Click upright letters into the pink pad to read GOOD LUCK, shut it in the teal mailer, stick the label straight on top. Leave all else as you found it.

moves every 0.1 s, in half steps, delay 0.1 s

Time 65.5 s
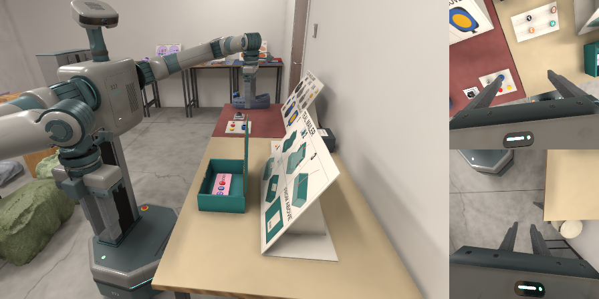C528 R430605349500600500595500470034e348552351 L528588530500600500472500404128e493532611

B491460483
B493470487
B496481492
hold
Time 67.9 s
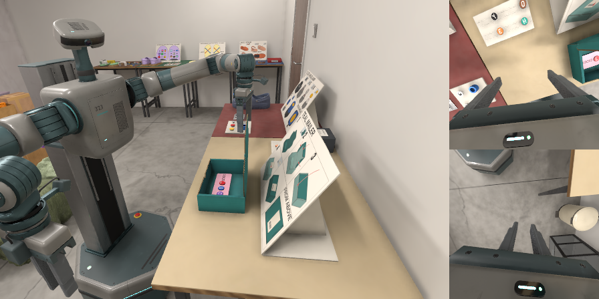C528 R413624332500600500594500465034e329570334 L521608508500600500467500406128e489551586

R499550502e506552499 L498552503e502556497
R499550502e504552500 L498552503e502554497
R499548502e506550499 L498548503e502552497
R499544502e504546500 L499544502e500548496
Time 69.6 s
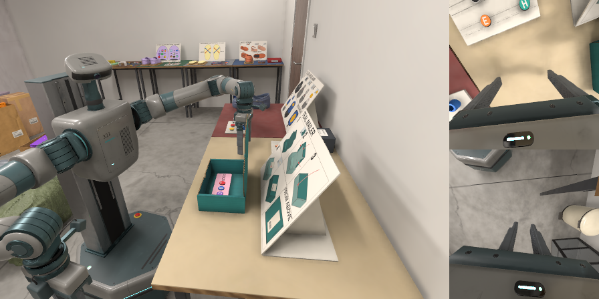C528 R413649332500600500594500465034e329596334 L520632508500600500467500406128e489577586

R498460503
R500422504
R498392503
R498378503
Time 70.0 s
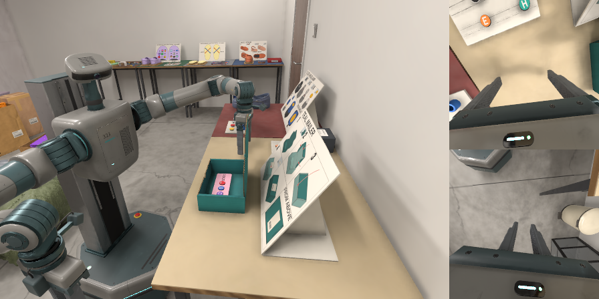C528 R413640332500600500594500465034e331594334 L520632508500600500467500406128e489577586

R499380502
R498404503
R499430502
R498460503
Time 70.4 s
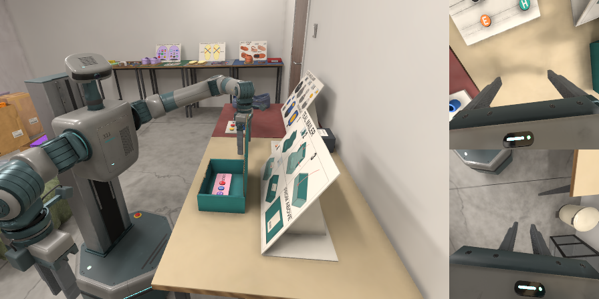C528 R413624332500600500594500465034e335591334 L521633508500600500467500406128e489577586

hold
hold
R499496502
hold
hold
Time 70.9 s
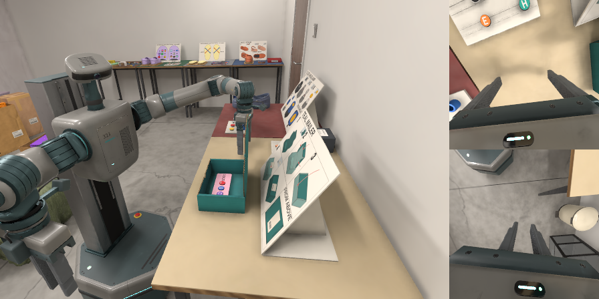C528 R413622332500600500594500465034e336590334 L520633508500600500467500406128e489577586

R501496503
R506492506
R517486515501498498500
R531478526e529478499
R547468538500496496500e545468500
R562458552500494496500e558460501
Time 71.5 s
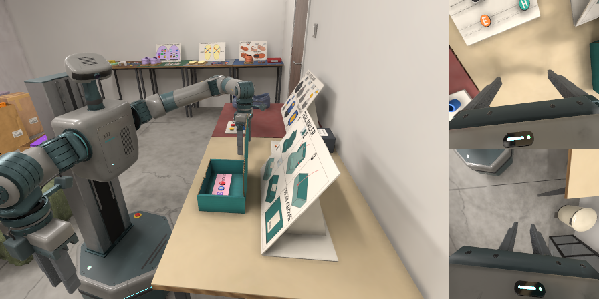C528 R416620334501600500594500466034e339587334 L520632508500600500467500406128e489577586

R574448567500492496500e569454503
R582440579500490496500e586448506
R589432595501490494500e594440511
R592428609503490495500e602432518
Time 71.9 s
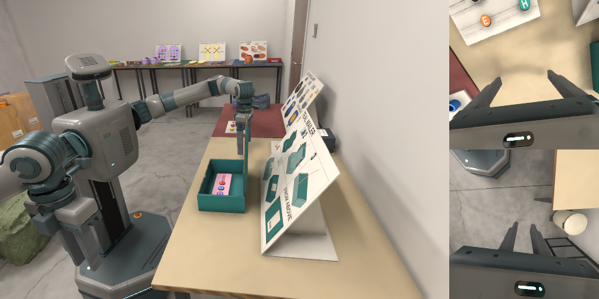C528 R428612344503600501595497470034e351580334 L521633508500600500467500406128e489577586

R593422624503490495500e608424527
R590420636502488497500e612418536
R584420646501488498500e614416545
R577422653501488498500e611414552
